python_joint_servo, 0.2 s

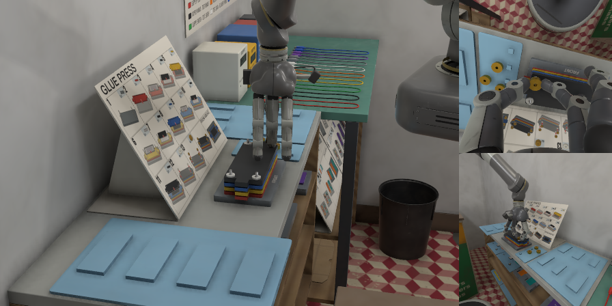R joints -60 57 -66 128 58 62 169, 471 27 79, 0 0 -100, -48 88 0, 18, tips 0 -22 176, 30 94 176, 0 19 177, -30 95 176. Torso joints 853. Base. Camera -162 1225 616, 49 -78 -39, -85 -52 -1
arm.servo_j([-1.039, 0.993, -1.149, 2.236, 1.008, 1.077, 2.942])
arm.gripper.move(0.018)
arm.move_thumb(0.000, -0.022, 0.176)
arm.move_index(0.030, 0.094, 0.176)
arm.move_middle(0.000, 0.019, 0.177)
arm.move_ring(-0.030, 0.095, 0.176)
torso.move(0.853)
base.move(0.000, 0.000, 0.000)

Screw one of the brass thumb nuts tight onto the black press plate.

arm.servo_j([-1.052, 1.012, -1.169, 2.236, 1.010, 1.106, 2.863])
arm.gripper.move(0.019)
arm.move_thumb(0.000, -0.023, 0.176)
arm.move_middle(0.000, 0.021, 0.177)
